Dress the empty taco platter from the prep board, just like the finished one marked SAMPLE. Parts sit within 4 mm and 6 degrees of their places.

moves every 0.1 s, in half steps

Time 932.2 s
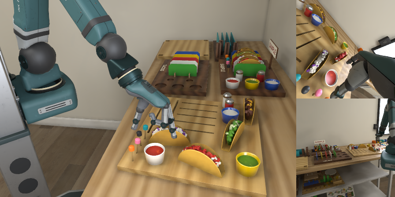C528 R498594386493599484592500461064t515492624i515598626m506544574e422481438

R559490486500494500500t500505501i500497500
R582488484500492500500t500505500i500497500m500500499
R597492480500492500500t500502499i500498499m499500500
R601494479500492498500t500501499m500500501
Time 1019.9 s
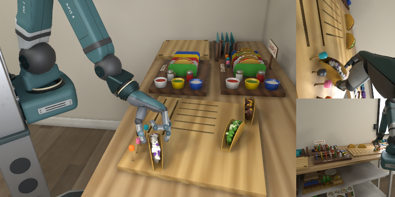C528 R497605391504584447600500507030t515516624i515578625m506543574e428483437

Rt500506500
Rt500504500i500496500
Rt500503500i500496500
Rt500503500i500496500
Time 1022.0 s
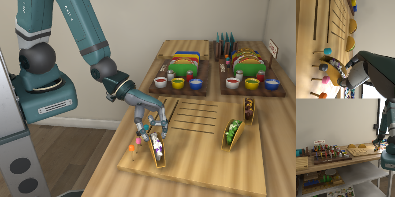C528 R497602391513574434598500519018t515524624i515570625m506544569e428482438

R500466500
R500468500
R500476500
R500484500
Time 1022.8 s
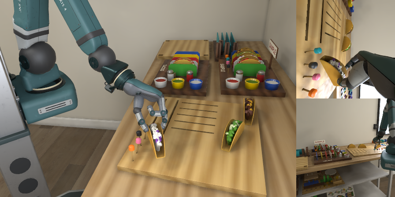C528 R497595391513574434598500519018t515524624i515570625m506544569e421480442

R500462502
R503438517500496500500
R508424536500492500500
R513430563500484500500
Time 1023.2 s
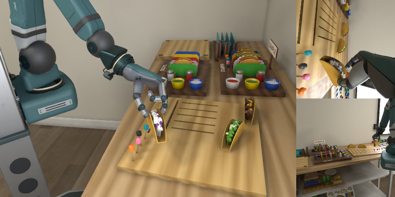C528 R498583395515574435597500522018t515524624i515570625m506544569e410477449

R520448585502478502500
R524472597504476503500
R526488606504474501500
R528498610502472500500
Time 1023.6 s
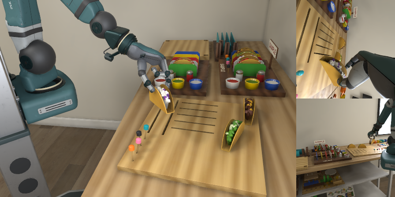C528 R503575415525575439592501539018t515524624i515570625m506544569e400476454

R527502612502470502500
R527502612502470502500
R527500612504472503500
R527500614504472503500
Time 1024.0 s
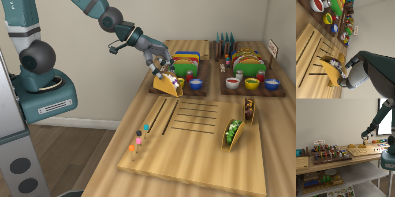C528 R509575438536576446582502558018t515524624i515570625m506544569e400476454

R527502614502472502500
R527502614502472500500t499504500i501497500
R527502614502474500500
R527502614504474503500
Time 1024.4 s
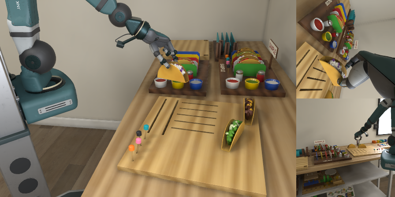C528 R514575459545577454570502572018t515524624i515570625m506544569e405476455

R527502614502476502500
R525502614502476502500
R525500614502478502500
R525502614502480502500
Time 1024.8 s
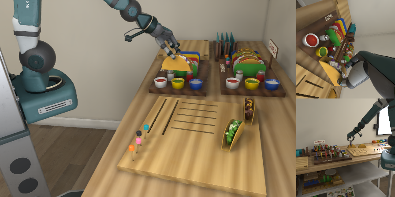C528 R521575485551578464554503584017t514524625i516570625m506544569e414477458

R527502614502480502500
R525502614502480502500
R525502614502482502500
R525502614502482502500
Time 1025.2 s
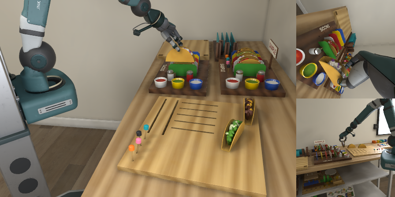C528 R527575509553580472542504591017t514524625i516570625m506544569e424480465

R525502614502484502500
R525502614502484502500
R525504612502486500500
R526512610502486500500
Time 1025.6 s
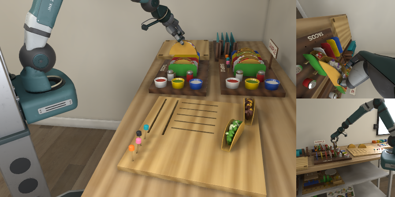C528 R534575533555581478532504595017t514524625i516570625m506544569e434486475

R523524603500488502500
R517540580500492502500
R510550550502494500500
R502544525
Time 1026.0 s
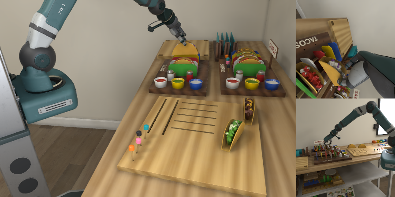C528 R538583550555582482525505597017t514524625i516570625m506544569e442494485

R499532508
R498518502
hold
hold
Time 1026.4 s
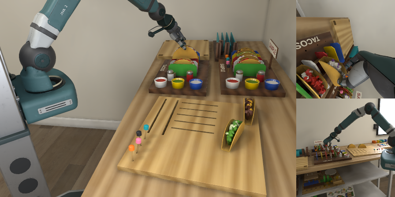C528 R538587551555581482525504597017t514524625i516570625m506544569e444496486

Rt501503499
R500500500
R502506502504504503500
R504514503508506503500
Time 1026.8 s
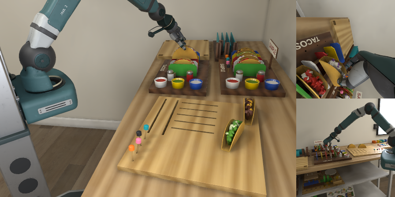C528 R538588551555582482526503596017t515524624i516570625m506544569e444496487

R502526502
R500532500502502500500
R500534500
R500532500
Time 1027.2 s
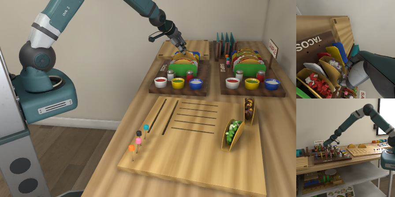C528 R538594551553583483528501596017t515524624i516570625m506544569e447499488

R500524500
R500516500
R498510498
R499506496
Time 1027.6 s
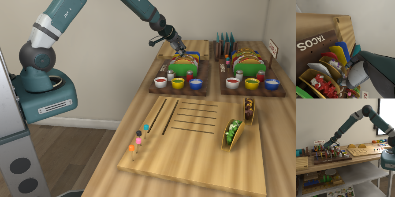C528 R538599551554583483528501596017t515524624i516570625m506544569e448500489

hold
hold
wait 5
Rt500502500i500498500
Rt501500500i500499500
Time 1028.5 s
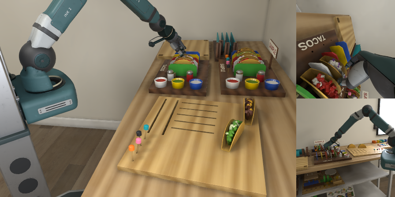C528 R538599551554583483528501596018t515524624i515570626m506544569e448500489

Rt500498500i500502500
Rt500498500
hold
hold
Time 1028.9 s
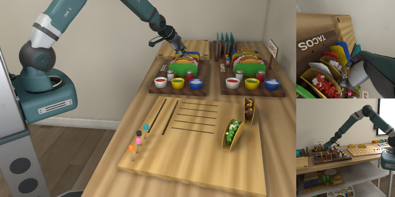C528 R538599551554583483528501596020t515522624i515572626m506544569e448500489

R500498500
R500494500
R500484500
R500476498
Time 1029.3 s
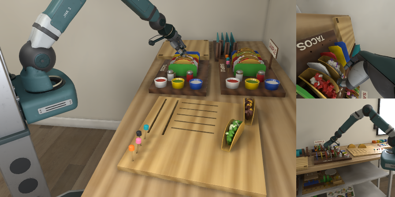C528 R538597551554583483528501596021t515522624i515572626m506544569e448499489

R503476484502504502500
R507482461505512505500m500500502
R512484433509522508500t500499500m500500504
R515482413510528512500m500500504
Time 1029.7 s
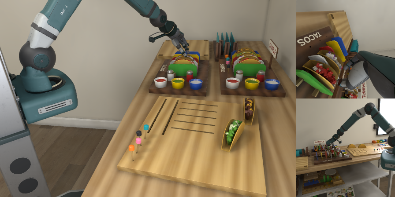C528 R539593540548586481540498592021t515522624i515572626m506543571e446496484

R517482401512532512500
R517484399512534512500m500500502
R517486399512534510500
R517488399512534510500
